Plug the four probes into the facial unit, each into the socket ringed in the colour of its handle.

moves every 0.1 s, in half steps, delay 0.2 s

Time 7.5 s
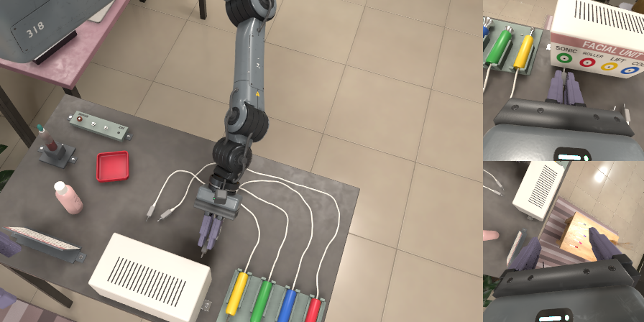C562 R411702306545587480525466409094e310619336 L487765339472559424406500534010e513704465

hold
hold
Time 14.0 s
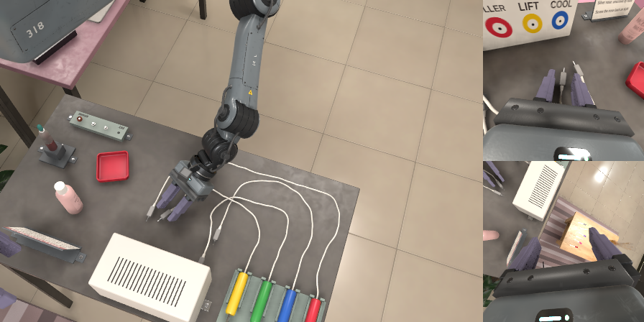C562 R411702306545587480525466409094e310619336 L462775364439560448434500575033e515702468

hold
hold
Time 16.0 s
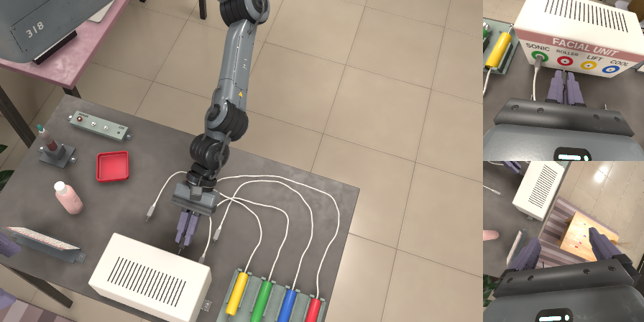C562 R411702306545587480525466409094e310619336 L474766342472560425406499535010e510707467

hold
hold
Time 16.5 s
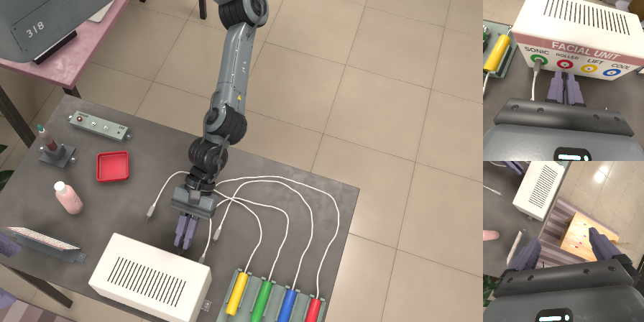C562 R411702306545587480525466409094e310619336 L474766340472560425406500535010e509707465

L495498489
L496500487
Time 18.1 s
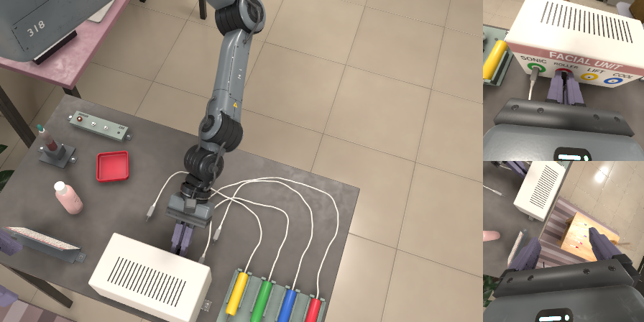C562 R411702306545587480525467409094e310619336 L472766336473560425406500534010e507708460

L501500504500500500500
hold
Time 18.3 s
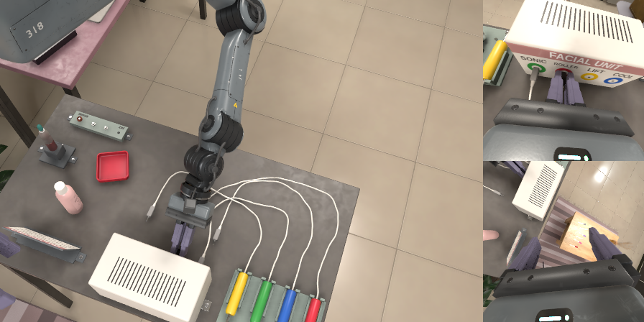C562 R410701306545587480525466409094e310619336 L472766336473560425406500534010e507708460

hold
L502500502500500500514
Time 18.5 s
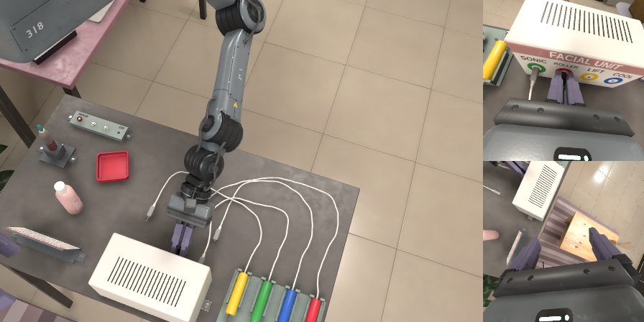C562 R410701306545587480525466409094e310619336 L472766336473560425406500534010e507708460

L500500500
hold
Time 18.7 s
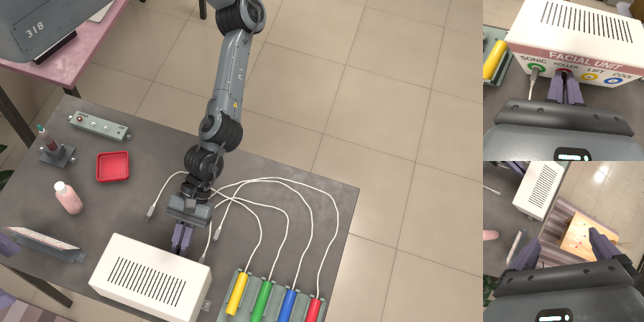C562 R411702306545587480525466409094e310619336 L472766336473560425406500534010e507708460

hold
hold
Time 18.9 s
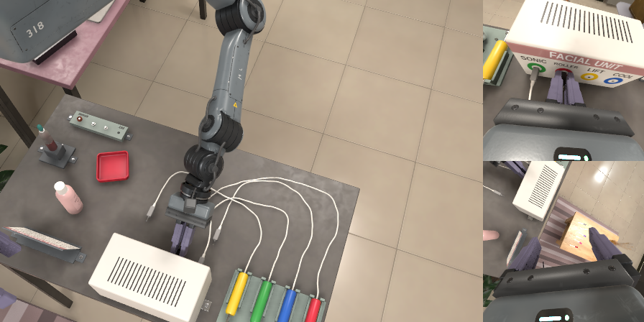C562 R411702306545587480525466409094e310619336 L472766336473560425406500534013e507708460

hold
hold
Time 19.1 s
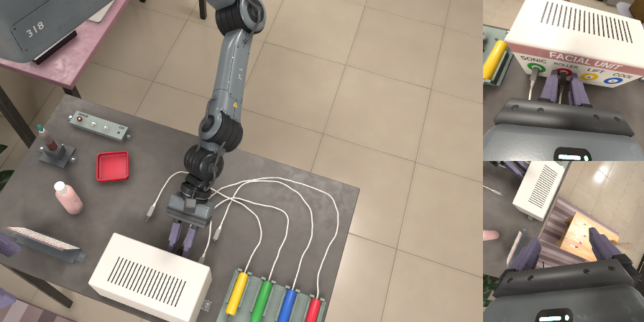C562 R411702306545587480525466409094e310619336 L472766336473560425406500534024e507708460

hold
L504486513500500500510
L506470529500500500519
L497466550
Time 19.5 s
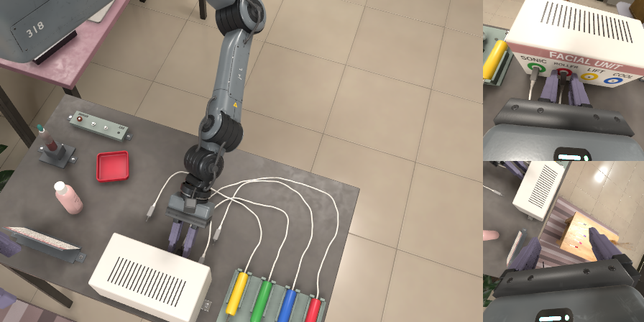C562 R411702306545587480525466409094e310619336 L472766336473560425406500534024e507708460

L481472566e512502564
L461486578502500500500e501506569
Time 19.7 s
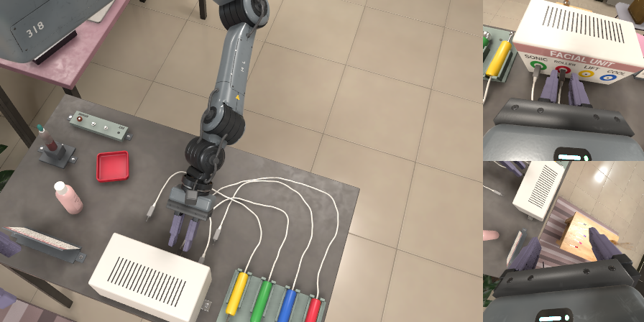C562 R411702306545587480525466409094e310619336 L473762340473560425406500534025e509707464

L449498582e495508570
L445502581
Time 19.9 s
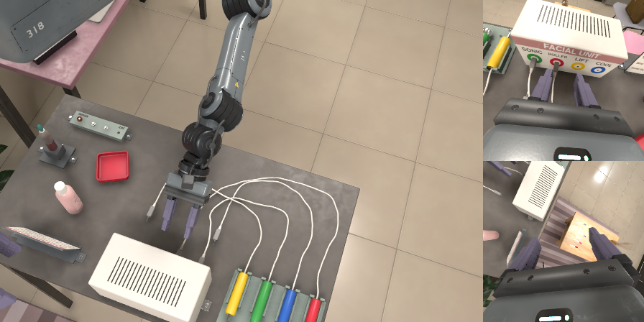C562 R411702306545587480525466409094e310619336 L470759348473560425406500534043e511707471

L447504578
L460502561
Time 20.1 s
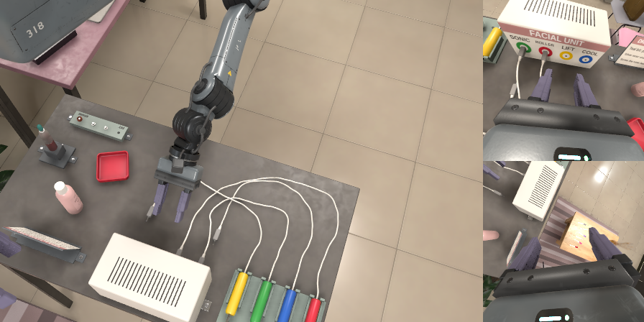C562 R411702306545587480525466409094e310619336 L464759358473561425406500534043e510708479

L472502541
L485502518
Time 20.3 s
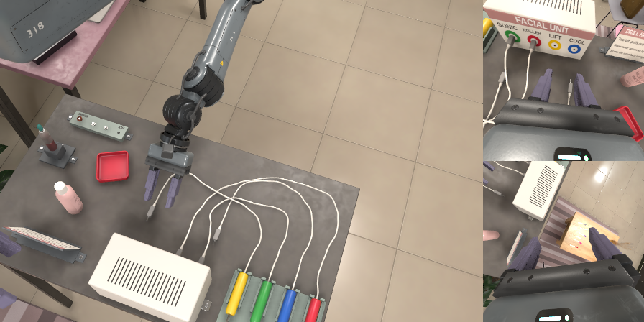C562 R411702306545587480525466409094e310619336 L458759366473561425406500534043e509708486

L493502505502502500500
hold
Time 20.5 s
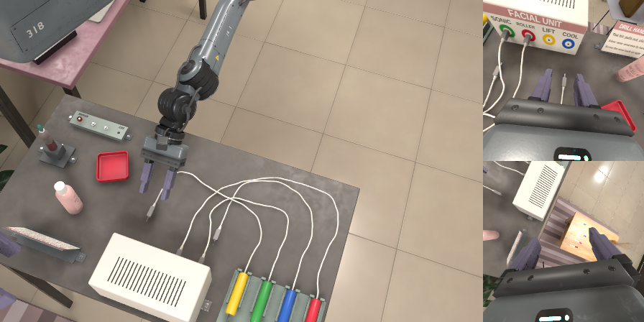C562 R411702306545587480525466409094e310619336 L456760369473561425406500534043e508708490

L502498498
L500502500500500500490
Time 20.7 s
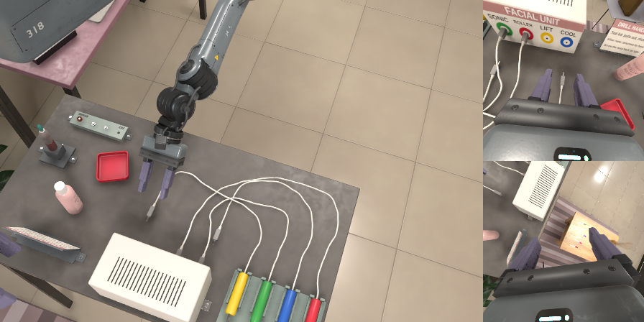C562 R411702306545587480525466409094e310619336 L455760370472561426406500534043e508708491

L497514496
L491528491
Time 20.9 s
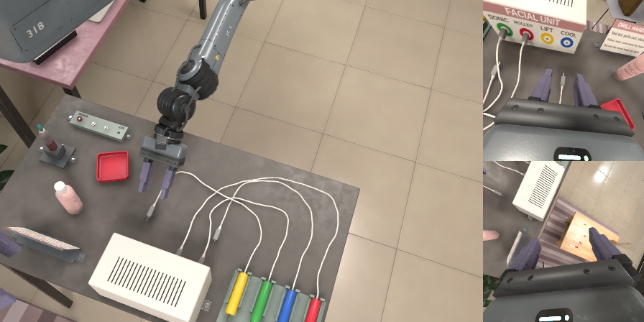C562 R411702306545587480525466409094e310619336 L455760370472561426406500535043e508708490

L490540487
L490546487
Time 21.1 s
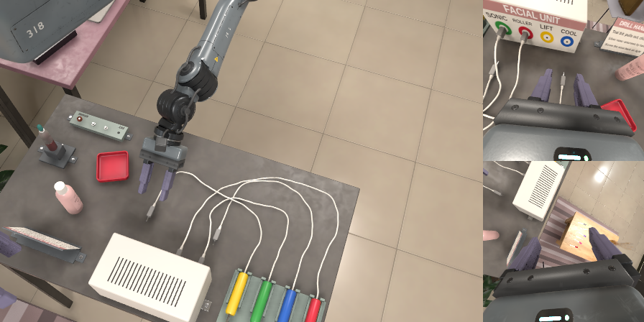C562 R411702306545587480525466409094e310619336 L455762369472561426406500535043e508709490

L491542489
L495536493500498498500
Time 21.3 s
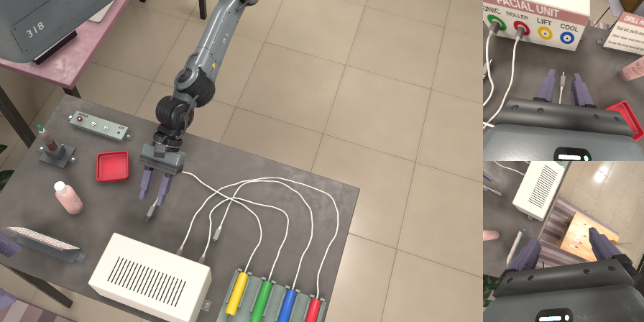C562 R411702306545587480525466409094e310619336 L454767367472561426406499535033e506710488

L499528496
L498522498
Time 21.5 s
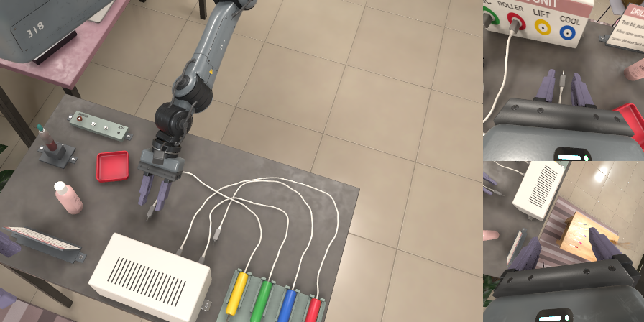C562 R411702306545587480525466409094e310619336 L453771366473561426406500534033e504712487

L500512498
hold
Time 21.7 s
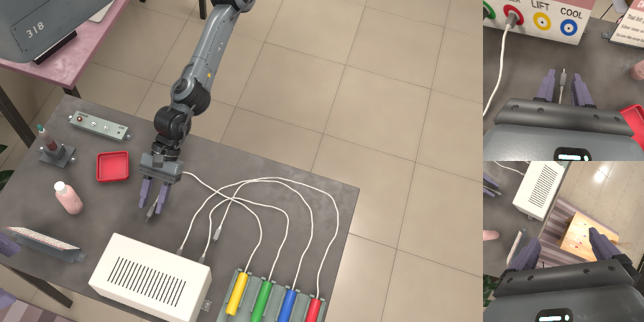C562 R411702306545587480525466409094e310619336 L453774366473561426406500534033e503713486

hold
L500500500500500500466
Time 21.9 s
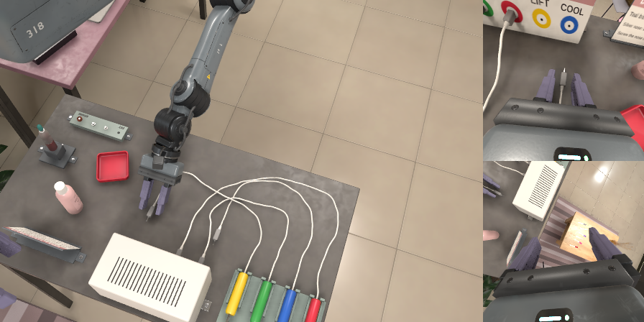C562 R411702306545587480525466409094e310619336 L452775366473561426406500534033e502714485

hold
hold
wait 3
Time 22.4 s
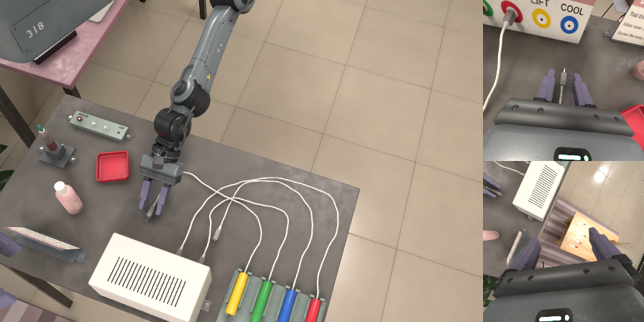C562 R411702306545587480525466409094e310619336 L452775366473561426406500534033e502714485

hold
hold
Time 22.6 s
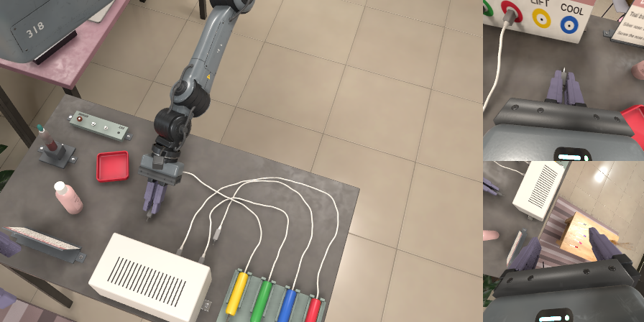C562 R411702306545587480525466409094e310619336 L452775366473561426406500534011e502714485

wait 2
L504484497
L511468489
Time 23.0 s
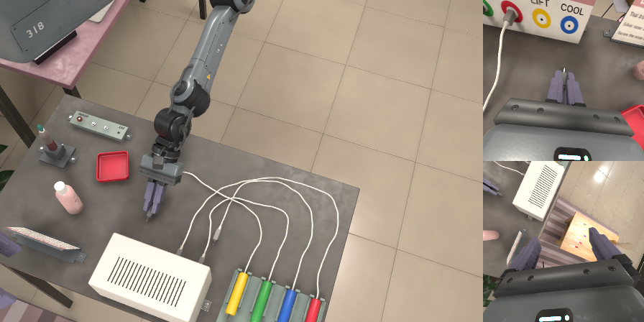C562 R411702306545587480525466409094e310619336 L452775366473561426406500534010e502714485

L524460473
L534460458
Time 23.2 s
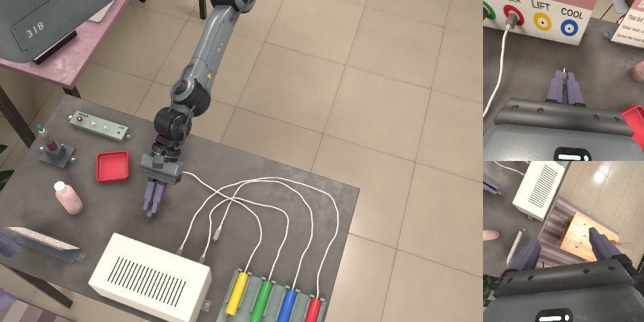C562 R411702306545587480525466409094e310619336 L453773365473561426406500534010e502713485

L540470445
L538482441
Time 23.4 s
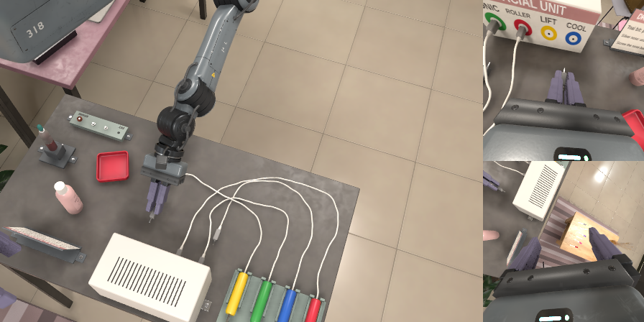C562 R411702306545587480525466409094e310619336 L456768362473561425406500534010e504712484

L519492446
L500502456
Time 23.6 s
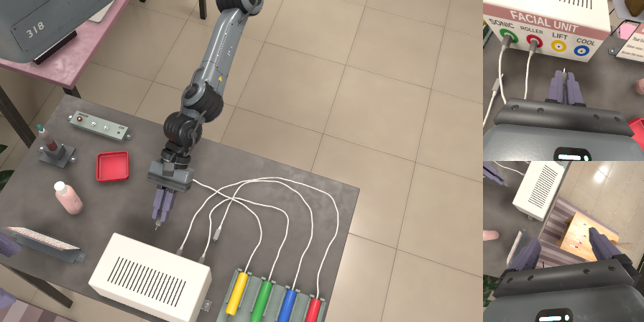C562 R411702306545587480525466409094e310619336 L461766355473561426406500534010e507711479

L490504466
L491502475
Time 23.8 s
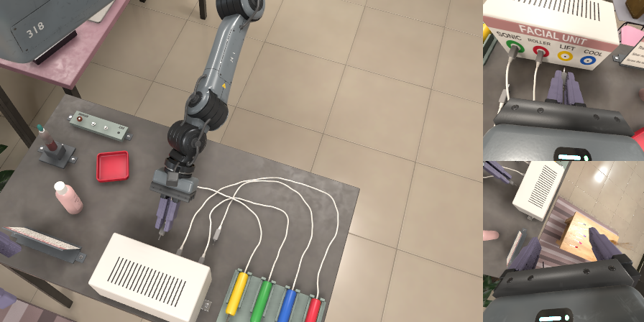C562 R411702306545587480525466409094e310619336 L462765350473561426406500534010e507710474

L496500487
hold
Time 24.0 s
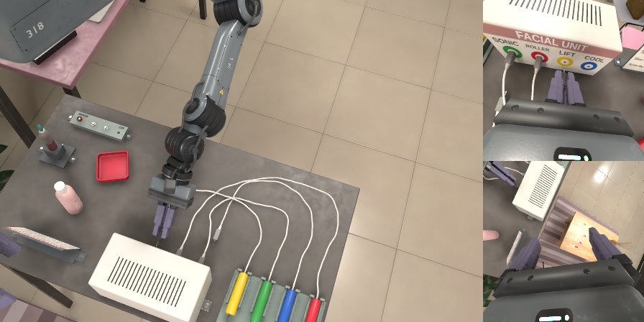C562 R411702306545587480525466409094e310619336 L461766347473561426406500534010e506711470

hold
hold
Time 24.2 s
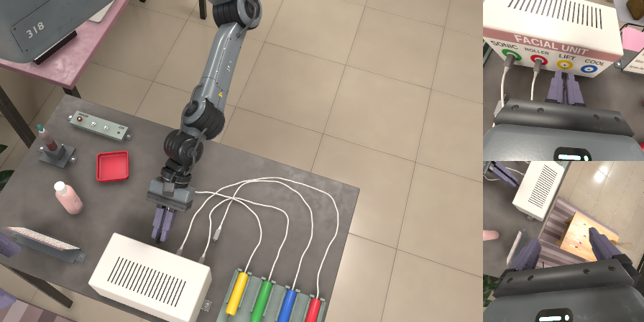C562 R411702306545587480525466409094e310619336 L461766345473561426406500534010e505711468

L499500494
L499500490
L498500488
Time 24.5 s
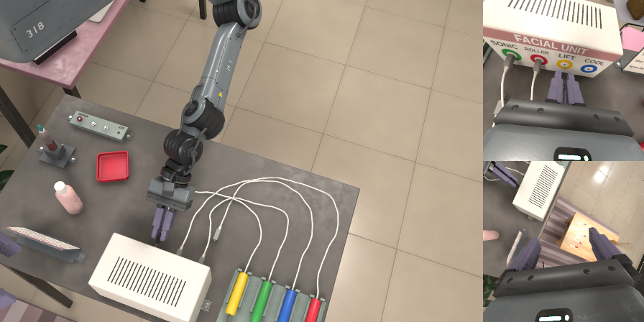C562 R411702306545587480525466409094e310619336 L461766345473561426406500534010e505711468

L495500489
L495500489
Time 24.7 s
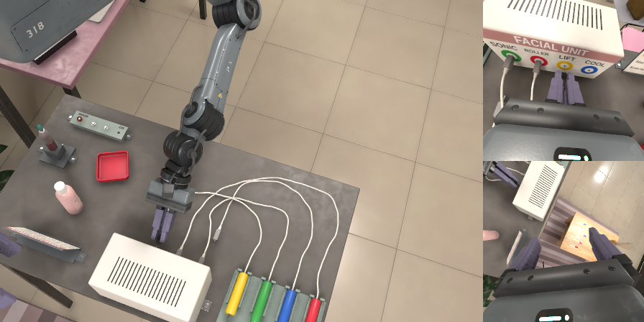C562 R411702306545587480525466409094e310619336 L460766344473561426406500534010e505711467

L496498487
hold
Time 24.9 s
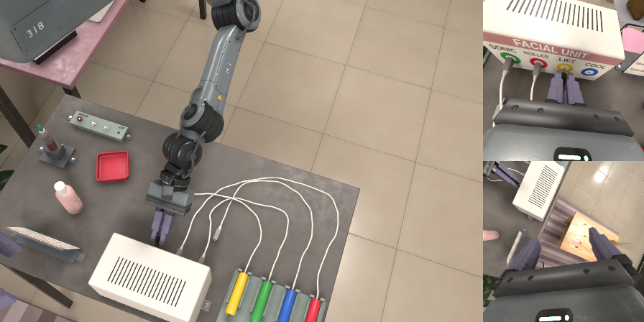C562 R411702306545587480525466409094e310619336 L460766343473561426406500534010e504711466

hold
L499496494
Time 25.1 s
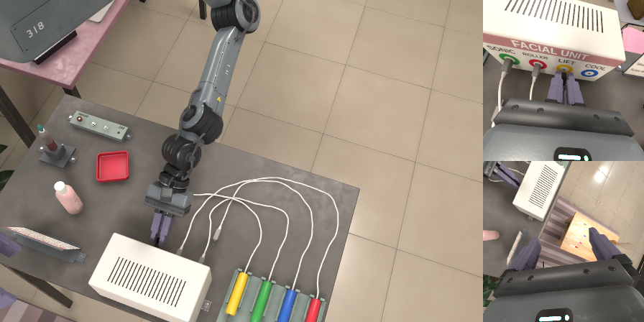C562 R411702306545587480525466409094e310619336 L460766342473562426406500534010e504711465

hold
L499496494
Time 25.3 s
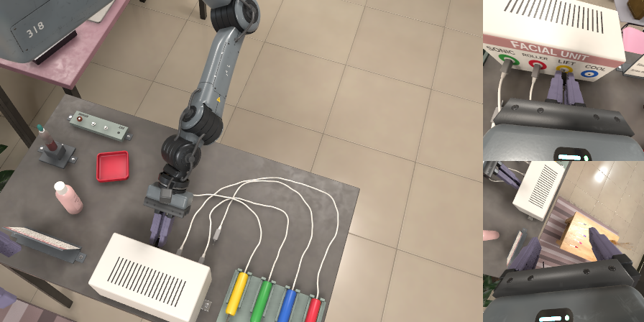C562 R411702306545587480525466409094e310619336 L460766342473562426406500534010e504711464

L496494487496500501500
L491492477494502503500
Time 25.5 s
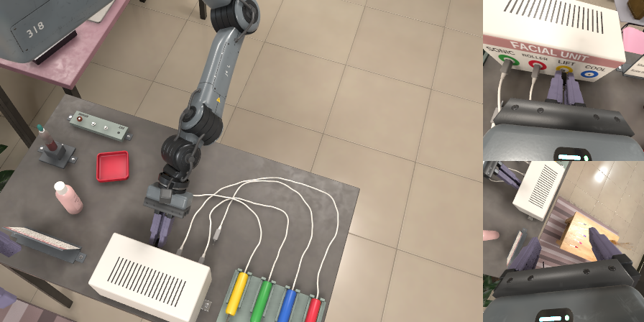C562 R411702306545587480525466409094e310619336 L460766342473562426406500534010e504711464

L486486466489502505500
L483482457487500504500
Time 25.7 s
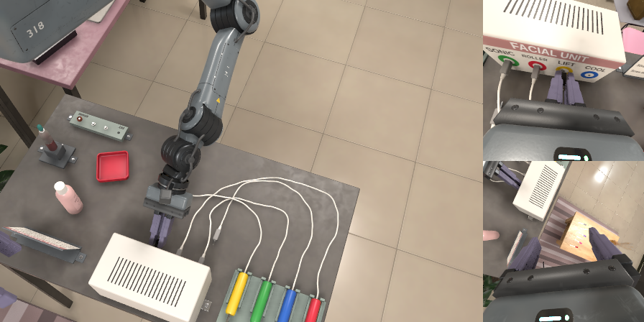C562 R411702306545587480525466409094e310619336 L459766341473562426406500534010e504711464

L483480459487500504500
L487480464
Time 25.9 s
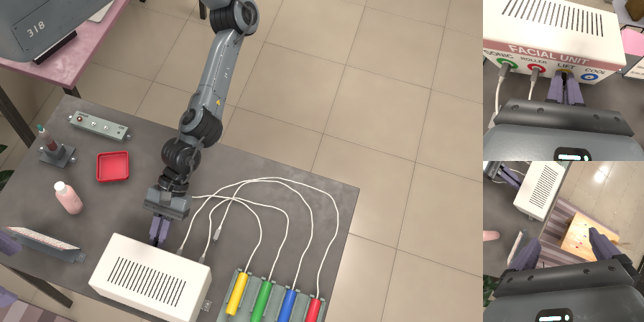C562 R411702307545587480525467409094e310619336 L459766340472561426406500535010e503711463

L494488483494500501500
L502496500500500500500
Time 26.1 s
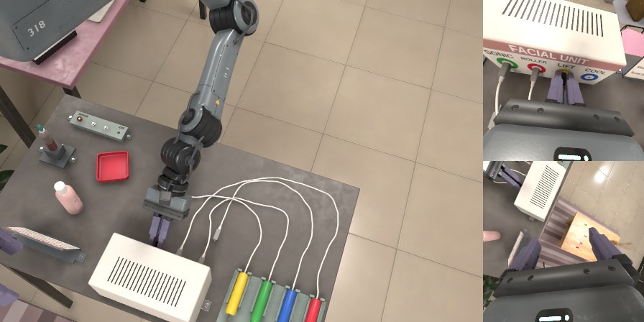C562 R411702307545587481525467409094e310619336 L459766340473561425406500534010e503712462

L503498504500500500500
hold
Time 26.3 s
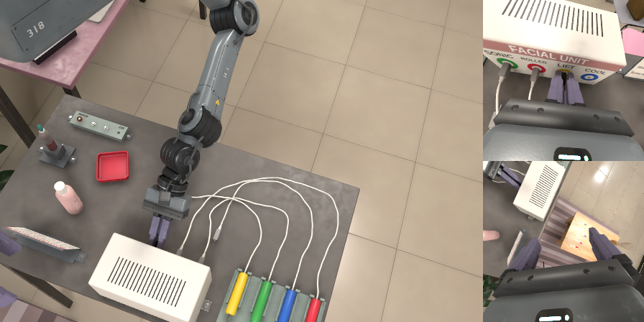C562 R411702306545587480525466409094e310619336 L459766340473562426406500534010e503711462

hold
L500500500500500500514
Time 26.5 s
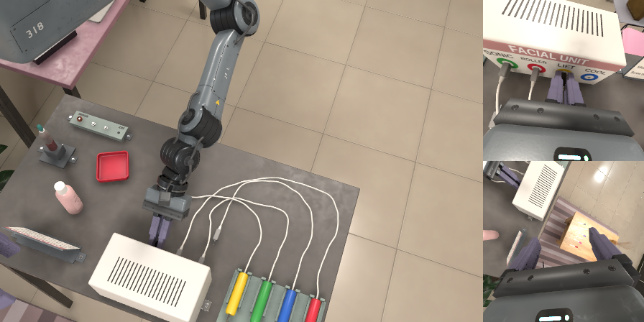C562 R410702306545587480525466409094e310619336 L459766340473562426406500534010e504711463

hold
L500500500
hold
